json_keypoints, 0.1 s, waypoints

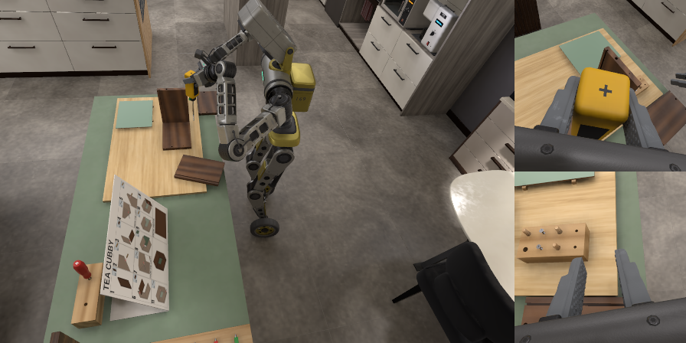R 464 -266 991, 71 23 -67, 31 -95 0, 31. L 425 146 1282, 68 -49 -55, -59 -81 0, 42. Base. Camera 286 1226 2019, -11 -63 -77, -99 5 11
{"right": {"points": [378.4, -293.6, 1071.4, 455.7, -241.9, 991.5, 471.4, -290.2, 991.4]}, "left": {"points": [343.9, 205.6, 1347.9, 406.9, 121.5, 1282.3, 443.3, 171.4, 1282.2]}, "base": [0.0, 0.0, 0.000]}

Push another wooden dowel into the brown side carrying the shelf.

{"right": {"points": [377.9, -294.5, 1071.5, 455.3, -242.8, 991.5, 470.9, -291.2, 991.5]}, "left": {"points": [354.1, 236.2, 1346.4, 414.8, 153.7, 1278.8, 447.5, 193.9, 1278.8]}, "base": [0.5, -0.1, -0.001]}
